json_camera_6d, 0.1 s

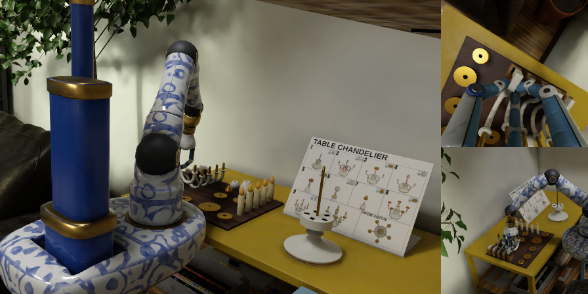R -166 74 1637, -26 88 40, 64 -15 75, 8, tips 0 -18 147, 7 6 144, -8 6 144. Base. Camera 582, 7 -97 -25
{"arm": {"position": [-0.166, 0.074, 1.637], "rotation": [-0.721, -0.451, 0.526, 0.641, -0.148, 0.753], "gripper": 0.008, "thumb": [0.000, -0.018, 0.147], "index": [0.007, 0.006, 0.144], "middle": [-0.008, 0.006, 0.144]}, "base": [0.000, 0.000, 0.000]}

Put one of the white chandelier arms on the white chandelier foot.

{"arm": {"position": [-0.165, 0.051, 1.631], "rotation": [-0.721, -0.450, 0.527, 0.641, -0.146, 0.753], "gripper": 0.000, "thumb": [0.000, -0.006, 0.142], "index": [0.009, -0.001, 0.143], "middle": [-0.009, -0.001, 0.143]}, "base": [0.000, 0.000, 0.000]}
